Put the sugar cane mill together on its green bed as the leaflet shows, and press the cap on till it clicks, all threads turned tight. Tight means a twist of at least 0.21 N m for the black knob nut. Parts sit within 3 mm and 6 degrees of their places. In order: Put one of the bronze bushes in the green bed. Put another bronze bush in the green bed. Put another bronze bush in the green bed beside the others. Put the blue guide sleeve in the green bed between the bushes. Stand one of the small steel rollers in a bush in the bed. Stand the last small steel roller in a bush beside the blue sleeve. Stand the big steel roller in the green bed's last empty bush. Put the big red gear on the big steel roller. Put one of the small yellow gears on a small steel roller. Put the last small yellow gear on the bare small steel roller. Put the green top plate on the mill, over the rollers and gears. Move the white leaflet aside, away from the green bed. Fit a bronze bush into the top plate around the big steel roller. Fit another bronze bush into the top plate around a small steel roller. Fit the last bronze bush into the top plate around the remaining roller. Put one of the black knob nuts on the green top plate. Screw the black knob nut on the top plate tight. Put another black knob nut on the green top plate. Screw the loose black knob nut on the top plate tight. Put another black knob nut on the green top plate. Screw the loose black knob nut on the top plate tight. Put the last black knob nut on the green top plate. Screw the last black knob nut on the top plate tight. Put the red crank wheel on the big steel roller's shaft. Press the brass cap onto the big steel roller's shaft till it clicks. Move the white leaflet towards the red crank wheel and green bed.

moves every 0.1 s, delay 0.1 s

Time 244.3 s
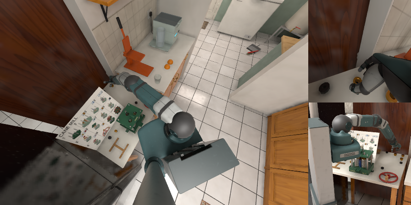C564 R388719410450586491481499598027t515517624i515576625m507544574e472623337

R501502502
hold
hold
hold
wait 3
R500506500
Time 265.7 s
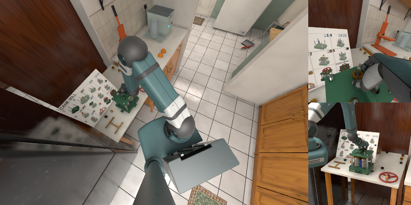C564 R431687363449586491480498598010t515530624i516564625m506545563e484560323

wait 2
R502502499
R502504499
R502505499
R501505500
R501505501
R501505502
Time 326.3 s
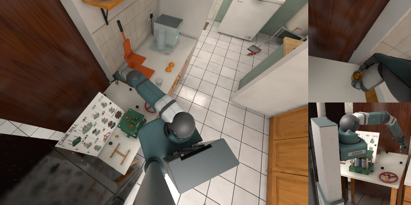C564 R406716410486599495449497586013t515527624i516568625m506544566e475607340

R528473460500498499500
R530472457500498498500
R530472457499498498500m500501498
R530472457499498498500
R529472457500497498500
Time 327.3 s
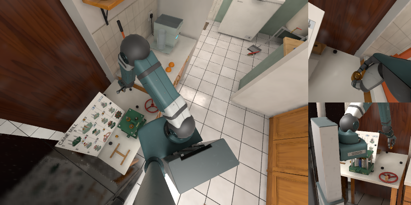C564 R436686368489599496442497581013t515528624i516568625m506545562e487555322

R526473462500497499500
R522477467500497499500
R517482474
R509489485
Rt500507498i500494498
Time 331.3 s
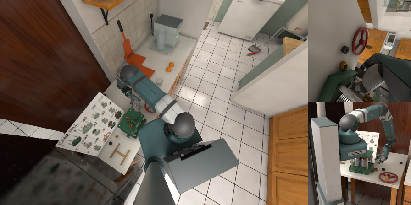C564 R463712335501555416599513509023t515520625i515573625m506544574e471605337

R509516497498506483500
R506521498498503490500
R503520499499501495500
R501514500
R500507500
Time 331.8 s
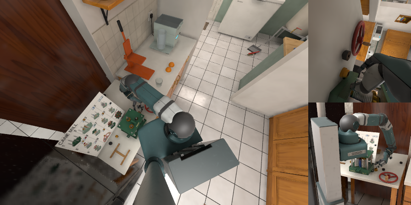C564 R466720334505552415600495503023t515520625i515573625m506544574e472619337

hold
hold
hold
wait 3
R501504499
R501508499
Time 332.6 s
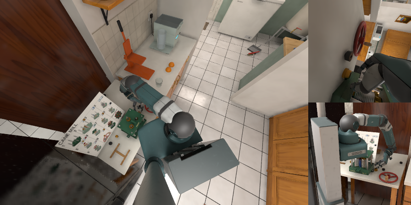C564 R465722334505552415600496503023t515520625i515573625m506544574e472621337

R500511499
R500511499
R501511499
R500509500
R500507500
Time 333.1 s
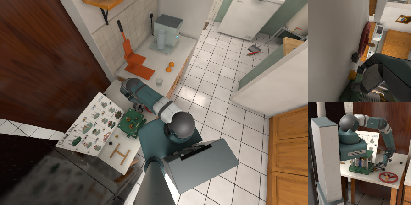C564 R466727334505552415600495503023t515520625i515573625m506544574e472626336

R500504500
hold
hold
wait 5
Rt500506500i500496500
hold
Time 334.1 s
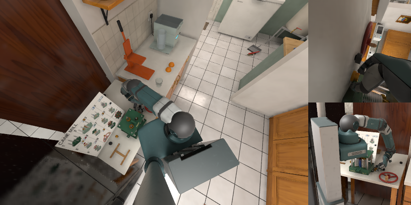C564 R466728334505552415600495503023t515520625i515573625m506544574e472629336

Rt500506500i500496500
Rt500505500i500496500
Rt500505500i499496500
Rt500499500i499496500
Ri500496500
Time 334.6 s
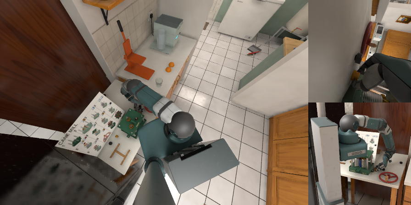C564 R466728334505552415600495503013t515528625i515568625m506544574e472629336

Rt500503499i500498499
Rt501508498i501495498m500500498
Ri501496499m500500497
Rt501506499
Rt501504499m500500497
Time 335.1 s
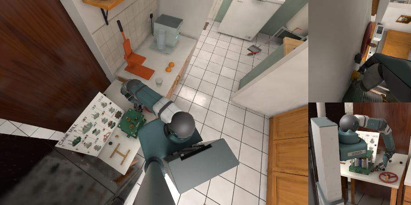C564 R466728334505552415600495503010t515529624i515565625m506544573e472629336

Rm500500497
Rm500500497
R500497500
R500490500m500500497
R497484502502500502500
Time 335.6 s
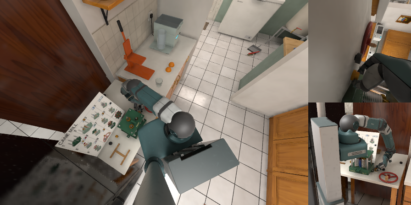C564 R466728334505552415600495504010t515529624i516565625m506544569e472628336

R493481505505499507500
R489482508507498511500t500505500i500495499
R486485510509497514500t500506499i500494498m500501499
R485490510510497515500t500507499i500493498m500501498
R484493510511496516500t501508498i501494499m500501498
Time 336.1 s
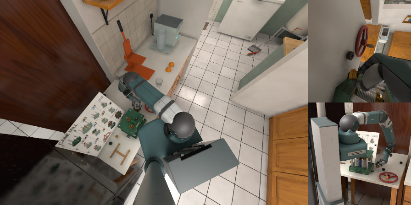C564 R461720337498562421599512507005t515533624i516561624m506544566e471608336

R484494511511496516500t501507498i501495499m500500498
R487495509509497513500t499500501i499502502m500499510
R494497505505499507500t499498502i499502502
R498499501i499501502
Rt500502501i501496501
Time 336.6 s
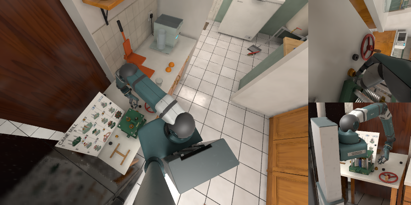C564 R454718342488571430594530514000t515537623i516560625m507543571e471598335

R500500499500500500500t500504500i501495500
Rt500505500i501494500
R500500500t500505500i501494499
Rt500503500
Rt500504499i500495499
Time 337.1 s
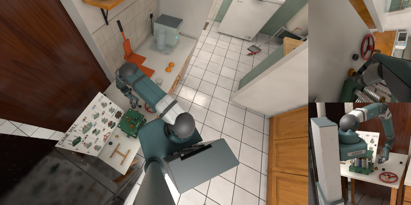C564 R454718342488571430594530515000t515540624i517554626m507544574e471597335

Rt500500499i500499499
Rt500490500i499509500
Rt500484500i499517500
Rt500482500i498520500
Ri499514499
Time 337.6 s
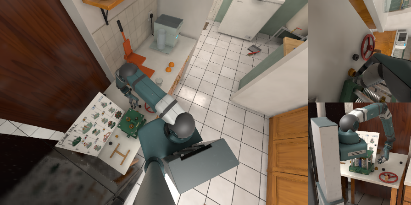C564 R454718342488571430594530515003t515534625i516559626m507544574e471597335

hold
hold
hold
hold
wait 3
R501500499499500498500
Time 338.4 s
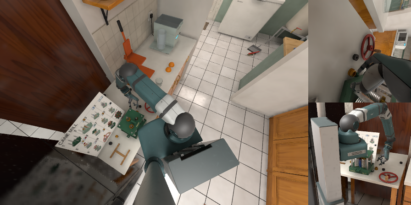C564 R454718342488571430594530515022t515521624i515573625m507544574e471597335

R503501497497501495500
R504502495494501492500
R505503494492501489500
R506503493491502487500
R507504493490502486500
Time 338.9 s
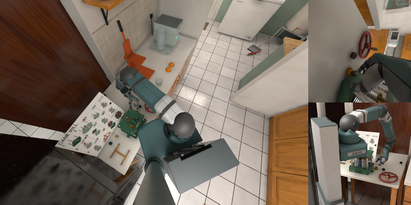C564 R456719339496565424598519511022t515521624i515573625m507544574e470604335

R507505493490501487500
R507506493490501487500
R506508495493501490500
R504512497496501494500
R502512499498500498500
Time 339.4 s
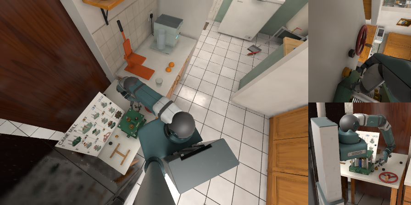C564 R460722336507553415600498507022t515521624i515573625m507544574e470625335

R501511499
R500509500
R500508500
R501507500
R501506500
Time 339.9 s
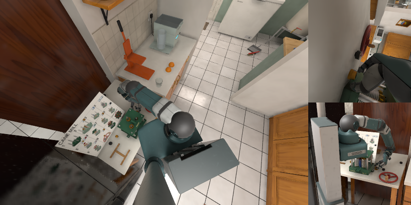C564 R460727335507552415600498507022t515521624i515573625m507544574e471631334

R500505501
R500504501
hold
hold
R500500500
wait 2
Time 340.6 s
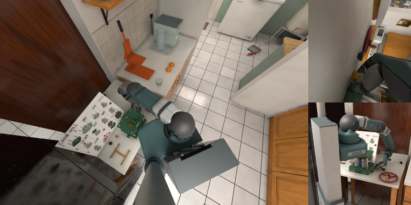C564 R460728335507552415600498507022t515521624i515573625m507544574e471633334

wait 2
Rt500506500i500496500
hold
Ri500496500
Rt500504500i500496500
Rt500504500i500496500
Rt500499500i500496500
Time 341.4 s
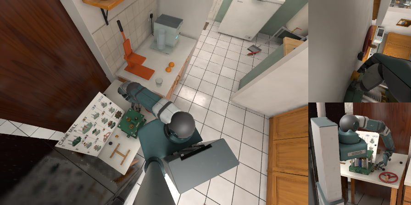C564 R460728335507552415600498507015t515526624i515568625m507544574e471633334

Ri500495500
Rt500503499i500498499
Rt501507499i501496499m500500497
Rt501506499
Rm500500497
Ri500496499m500500497
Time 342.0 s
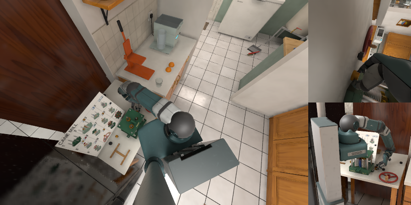C564 R460728335507552415600498507011t515528624i516565625m507544572e471633334

Rm500500497
Rt500505499m500500497
Rt501505499m500500497
hold
hold
Ri501496499
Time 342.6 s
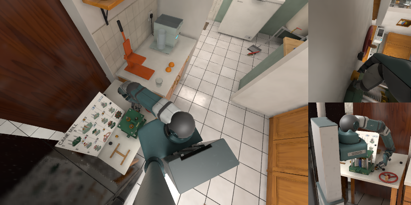C564 R460728335507552415600498507011t515528624i515565625m507544567e471633334

hold
hold
Ri501495499m500500499
Rt501506499
R500499500m500500498
R500497500
R500495500i500494499
R500494500i500495499
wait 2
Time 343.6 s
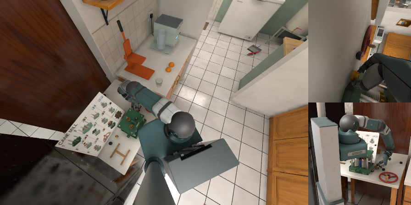C564 R460727335507552415600498507010t515529624i515565625m507544565e471631334

Rt500506498i501493498
Rt500508498i501492498m500501499
Rt500509498i501491498
Rt500511497i501490497m500501499
Rt501512497i502489497m500500499
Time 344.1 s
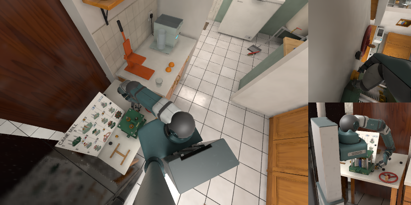C564 R460727335507552415600498507010t515529624i515564625m507545564e471631334

Ri502488496
hold
hold
R500493500
R500487500501500501500
